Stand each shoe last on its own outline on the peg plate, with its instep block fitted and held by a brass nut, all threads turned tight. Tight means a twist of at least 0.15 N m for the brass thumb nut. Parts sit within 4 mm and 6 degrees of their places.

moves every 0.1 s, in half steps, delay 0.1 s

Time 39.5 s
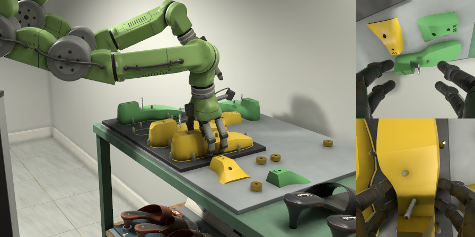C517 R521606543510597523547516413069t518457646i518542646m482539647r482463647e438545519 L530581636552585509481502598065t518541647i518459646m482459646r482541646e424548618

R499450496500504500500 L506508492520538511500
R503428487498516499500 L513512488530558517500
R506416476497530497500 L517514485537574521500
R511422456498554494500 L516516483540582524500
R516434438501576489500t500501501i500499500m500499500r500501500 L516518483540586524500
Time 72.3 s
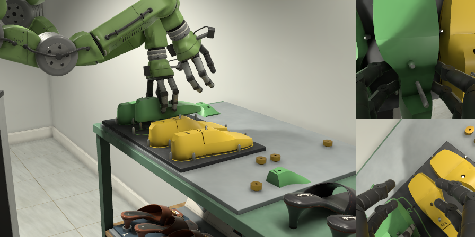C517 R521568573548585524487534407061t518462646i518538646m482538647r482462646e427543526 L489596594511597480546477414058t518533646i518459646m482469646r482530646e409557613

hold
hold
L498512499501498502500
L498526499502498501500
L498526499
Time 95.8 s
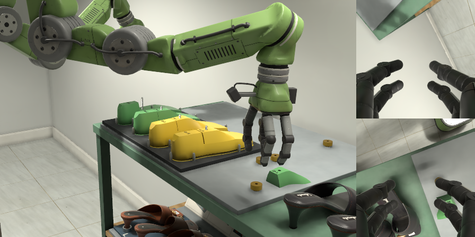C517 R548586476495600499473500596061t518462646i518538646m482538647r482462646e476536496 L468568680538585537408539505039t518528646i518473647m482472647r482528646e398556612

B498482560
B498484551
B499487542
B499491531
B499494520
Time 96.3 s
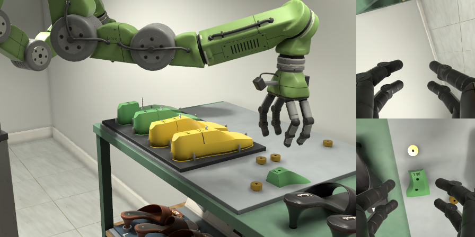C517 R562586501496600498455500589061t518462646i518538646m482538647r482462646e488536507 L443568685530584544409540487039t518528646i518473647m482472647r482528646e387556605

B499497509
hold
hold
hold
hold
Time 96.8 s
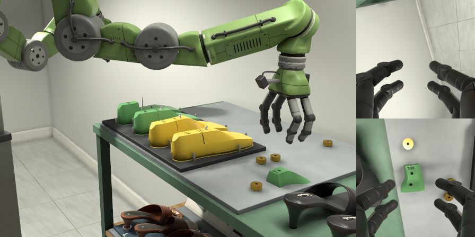C517 R563586505496600498452500588061t518462646i518538646m482538647r482462646e489536510 L440568686529585545409540485039t518528646i518473647m482472647r482528646e386556603

R495522491500502500500
R493548483
R493570483500502500500
R495578489
R495576495
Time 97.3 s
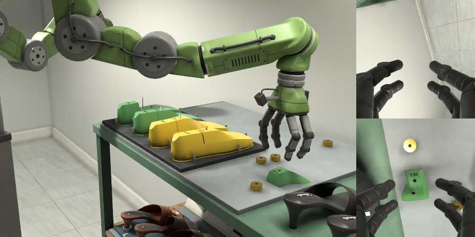C517 R562597502495600498454500589061t518462646i518538646m482538647r482462646e489541509 L440568686529585545409539485039t518528646i518473647m482472647r482528646e386556603

R496566499
R498550501
R498532501
R498514501
R498502499
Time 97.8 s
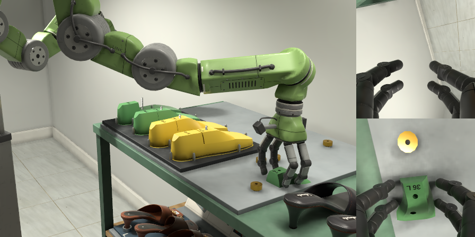C517 R562612502495600498454500589061t518462646i518538646m482538647r482462646e488548509 L440568686529585545409539485039t518528646i518473647m482472647r482528646e386556603

hold
Rt500503500i500497500m500497500r500503500
Rt500508500i500492500m500492500r500508500
Rt500512500i500488500m500488500r500512500
Rt500512500i500488500m500488500r500512500
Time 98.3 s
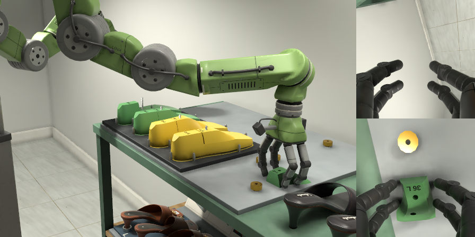C517 R562612502495600498454500589051t518467647i518534647m482534647r482467646e488548509 L440568686529585545409539485039t518528646i518473647m482472647r482528646e386556603

Rt500505500i500488500m500500499r500499500
Rt500512497i500484495m500478494r500519495
Rt500525490i500468485m500458482r500538484
Rt500535482i500456473m500446471r500551472
Ri500457475
Rm500448472r500549473
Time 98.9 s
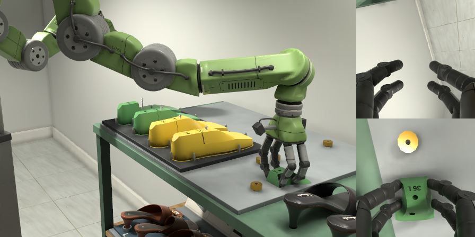C517 R562612502496600498454500589034t518474646i518523646m482531646r482471646e488548509 L440568686529585545409539485039t518528646i518473647m482472647r482528646e386556603

Rt501533484
hold
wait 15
R496472501
R495442504
R490416515
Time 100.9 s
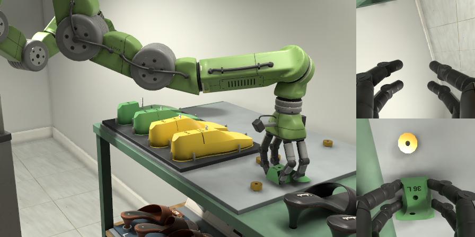C517 R562608502496600498454500589033t519474646i518523646m482531646r482472646e487548509 L440568686529585545409539485039t518528646i518473647m482472647r482528646e386556603

R479406531
R465414553
R455430570
R448452583
R445468588
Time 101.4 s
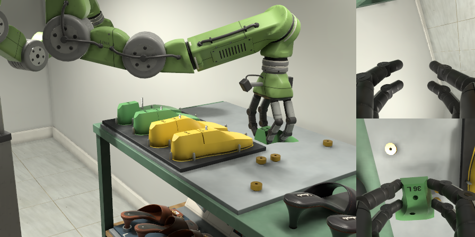C517 R554588515497600497454501589033t519474646i518523645m482531646r482472646e482542513 L440568686529585545409539485039t518528646i518473647m482472647r482528646e386556603

R442482591
R441490593
R439496594e463494523 Le501502502
R438498592e464492520
R436500590e467498517
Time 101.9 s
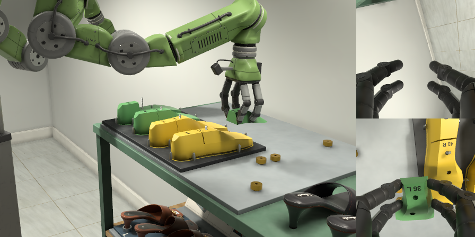C517 R539585539496600497454501589033t519474646i518523645m482531646r482472646e471541519 L440568686529584545409539485039t518528646i518473647m482472647r482528646e386556603

R435500588e472506518
R433500587e474508518
R433500587e478506517
R432498585e480500516
R430500584e482500517
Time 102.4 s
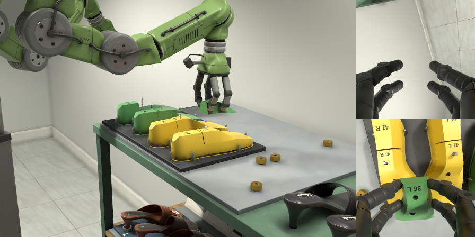C517 R523585563496600497454501589033t519474646i518523645m482531646r482472646e463542524 L440568686529585545409539485039t518528646i518473647m482472647r482528646e386556603

R429500582i500458476r500549472e485502521
R429500582e488502524
R429500582e491498527
R427500580e491498527
R426500578
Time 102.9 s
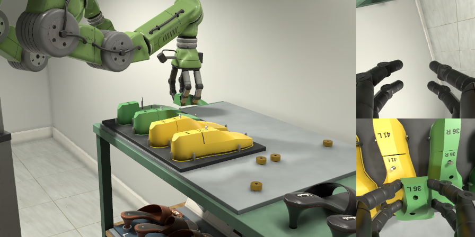C517 R504586586496600497454501589033t519474646i518523645m482531646r482472646e459542530 L440568686529585545409539485039t518528646i518473647m482472647r482528646e386556603

R426500578
R424500579
R424498579
R426498576
R429500574
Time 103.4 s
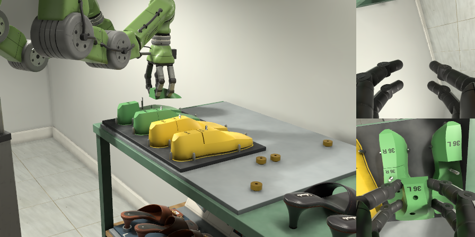C517 R485586608496600497454501589033t519474646i518523645m482531646r482472646e456543540 L440568686529585545409539485039t518528646i518473647m482472647r482528646e386556603

R440498562
R455498546
R475498523
hold
R501496496502500499500
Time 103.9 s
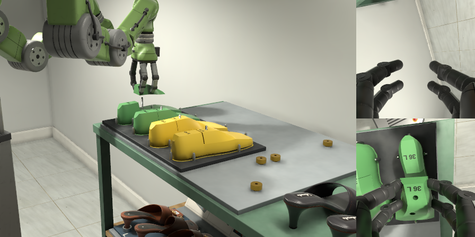C517 R473586620496600497454501589033t519474646i518523645m482531646r482472646e454543550 L440568686529585545409540485039t518528646i518473647m482472647r482528646e386556603

R501498496
hold
R499502498
R499508498502498499500
R499510498
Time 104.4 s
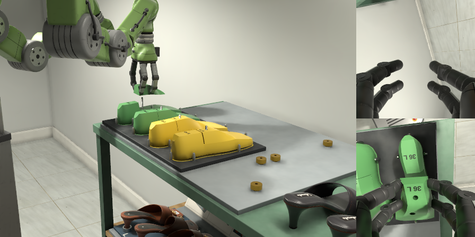C517 R473587620496600498454500589033t519474646i518523645m482531646r482472646e454544550 L440568686529585545409540485039t518528646i518473647m482472647r482528646e386556603

R499510496501496498500
R501508496
R501510498
R499510498502498499500
R499510498502496499500
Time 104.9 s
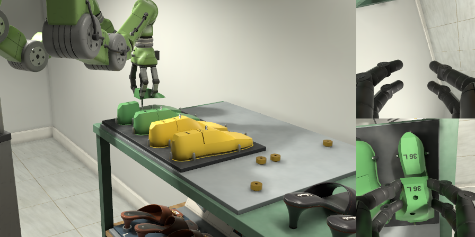C517 R473590620497600499452500587033t519474646i518523645m482531646r482472646e454546549 L440568686529585545409540485039t518528646i518473647m482472647r482528646e386556603

R499510498
R499510498
R499510496
R499508496
R499510496t500532485i501458477m501448472r501549471
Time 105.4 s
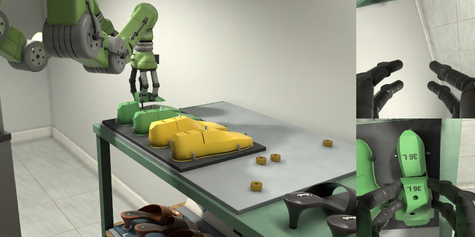C517 R473593620498600499450500587033t519474646i518523645m482531646r482472646e453548548 L440568686529585545409540485039t518528646i518473647m482472647r482528646e386556603

R499510498
R499510498
R499510498
R499510498
R499510498500500500500
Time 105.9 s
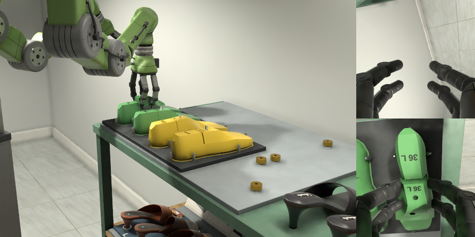C517 R473596620497600499450500587033t518474646i518523646m482531646r482472646e453549548 L440568686529585545409540485039t518528646i518473647m482472647r482528646e386556603

R501510496
R501510496
R499510498
R499510498
R499506498
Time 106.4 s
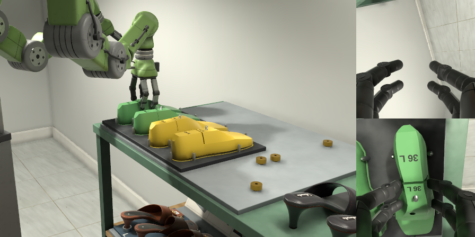C517 R473600620497600499450500587033t518474646i518523646m482531646r482472646e453551548 L440568686529585545409540485039t518528646i518473647m482472647r482528646e386556603

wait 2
Rt500517494i500477491m500470490r500528489
Rt500499500i500499500m500499500r500501500
Ri500501500m500501500r500499500
Rt500499500i500501500m500501500r500499500
Rt500499500i500501500m500501500r500499500
Rt500498500i500502500m500502500r500498500
Rt500497500i500503500m500503500r500497500
hold
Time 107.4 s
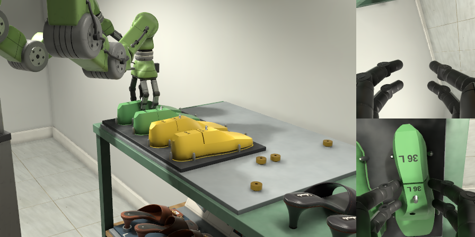C517 R473600620497600499450500587041t518470646i518527646m482535646r482468646e453551548 L440568686529585545409540485039t518528646i518473647m482472647r482528646e386556603

Rt500499500i500501500m500501500r500499500
Rt500499500i500504500m500499500
Rm500497500
Rt500498500i500504500
R501482498
R503454495500498500500
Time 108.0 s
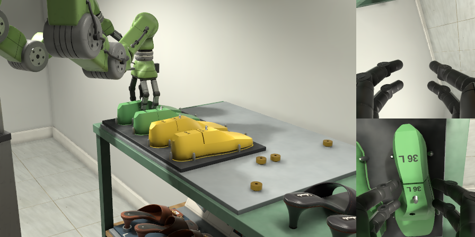C517 R473600620497600499450500587049t518467646i518532646m482534646r482467646e453551548 L440568686529585545409540485039t518528646i518473647m482472647r482528646e386556603

R520436488503488495500e505466496 Le501502502
R549434476508472490500t500500501i500501501
R577448464510458485500
R594474456511450480500
R601496453510444476500t500505500i500495500m500495500r500505500
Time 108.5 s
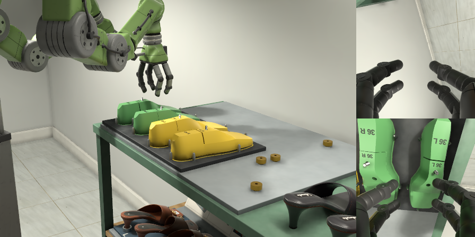C517 R485586615506600506431500573051t518467647i518534647m482534646r482467646e455545544 L440568686529585545409540485039t518528646i518473647m482472647r482528646e386557603

R604508455507444473500
R604512455503444472500i500495500m500495500
R604514455501446473500t500509498i500488497m500488498r500511498
R602514455498446471500t500501500i500499500m500499500r500501500
R602514455494446471500
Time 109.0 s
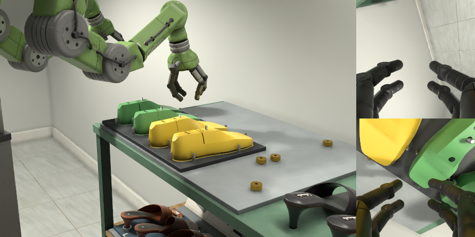C517 R514588603522596517406516530033t518475646i518524646m482525646r482475646e457550533 L440568686529585545409540485039t518528646i518473647m482472647r482528646e386557603

R601514453490448472500m500504501
R604514455488448472500
R604514457484448473500
R604514457480450472500
R602514455478452473500
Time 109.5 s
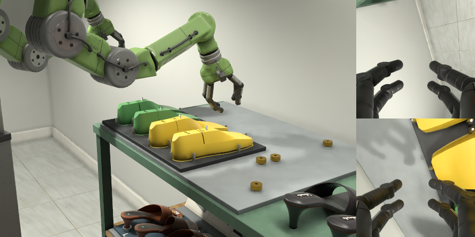C517 R542592591535591520410539479040t518472647i518528647m482528647r482472646e462551529 L440568686529585545409540485039t518528646i518473647m482472647r482528646e386557603

R602514455476452473500
R602512457475452476500
R602512457471452477500
R602512457467452478500
R602512457465454479500
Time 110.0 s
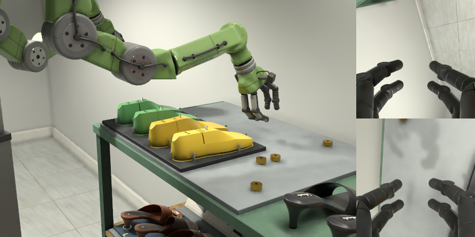C517 R570596579546587517439544434040t518472647i518528647m482528647r482472646e473550530 L440568686529585545409540485039t518528646i518473647m482472647r482528646e386557603

R602512457463454479500
R602512457462456482500
R603512459460456484500
R601510460456456485500
R591508462459462488500
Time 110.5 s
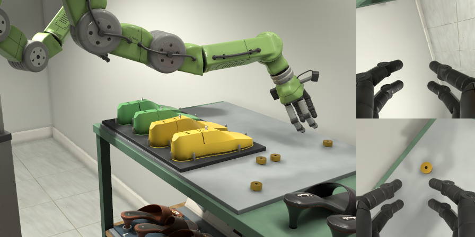C517 R598599567553584507480520404040t518472647i518528647m482528647r482472646e491543533 L440568686529585545409540485039t518528646i518473647m482472647r482528646e386557603

R573506470468470490500
R545502481479480493500
R516498491491490496500
R501496498
hold
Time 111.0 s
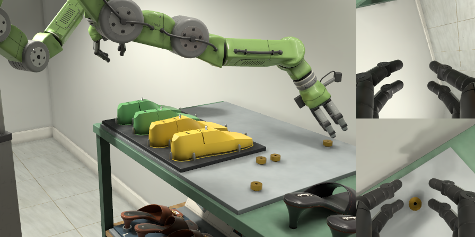C517 R612601561557582500500500400040t518472647i518528647m482528647r482472646e504534535 L440568686529585545409539485039t518528646i518473647m482472647r482528646e386557603

hold
R497518503e504512505 Le504508507
R495538505
R495542504
R498526501
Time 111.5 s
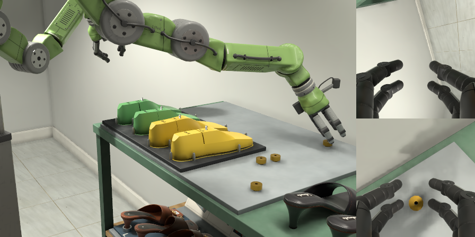C517 R611606562557582500500500400040t518472647i518528647m482528647r482472646e505536535 L440568686529584545409540485039t518528646i518473647m482472647r482528646e386558604

R495516497
hold
hold
Rt500503500i500497500m500497500r500502500
Rt500505500i500495500m500495500r500504500
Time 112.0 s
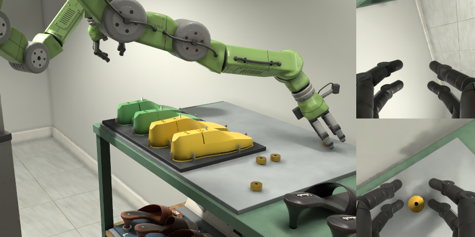C517 R611609562557582500500500400040t518472647i518528647m482528647r482472646e506536536 L440568686529585545409540485039t518528646i518473647m482472647r482528646e386558604

Rt500505500i500495500r500504500
Rt500505500i500495500m500495500r500504500
Rt500505500i500495500m500495500r500504500
Rt500505500i500495500m500495500r500504500
Rt500505500i500495500m500495500r500504500
